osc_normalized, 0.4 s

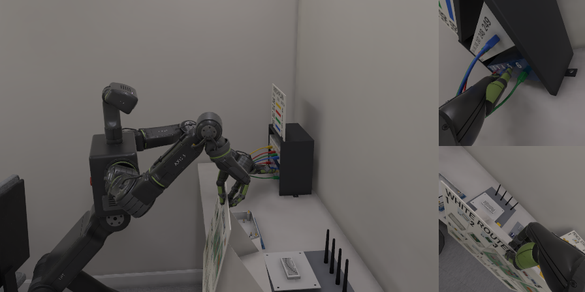R 319 -591 374, -27 1 -96, 96 0 -27, 0, tips 15 36 124, 21 49 125, 3 47 123, -12 44 120, -28 48 109. L 681 237 44, 22 21 -95, -65 -70 -31, 23, tips 56 -104 74, 13 -131 109, 4 -153 102, -18 -145 98, -40 -123 85. Base. Camera 71 -1679 905, 20 93 -32, 98 -21 -2

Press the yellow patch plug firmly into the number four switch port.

[0.014, 0.003, -0.003, 0.000, 0.000, 0.000, 1.00, -0.008, 0.000, -0.001, 0.000, 0.000, 0.000, -0.005, 0.008, 0.006, 0.000, 0.000, 0.000, 0.000, 0.000, 0.000, -0.084, -0.058, 0.012, 0.002, -0.006, 0.005, 0.46, 0.000, 0.000, 0.000, 0.006, -0.009, -0.012, 0.000, 0.000, 0.000, 0.000, 0.000, 0.000, 0.000, 0.000, 0.000, 0.002, 0.001, -0.001]
